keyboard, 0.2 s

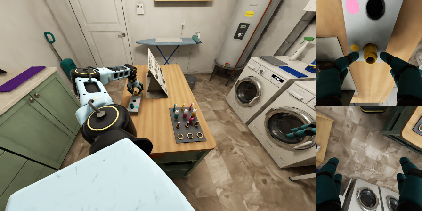R 476 309 121, 0 100 0, -52 0 86, 112, tips 19 -66 131, 19 66 131, -19 66 131, -19 -66 131. L -183 530 688, -2 95 30, -100 0 -5, 38, tips 19 27 131, 19 -27 131, -19 -53 132, -19 53 132. Base. Head 59 45. Camera 596, 0 71 70, 100 0 0

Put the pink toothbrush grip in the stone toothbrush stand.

L> r15 w1 middle 0 -1 0 ring 0 1 0
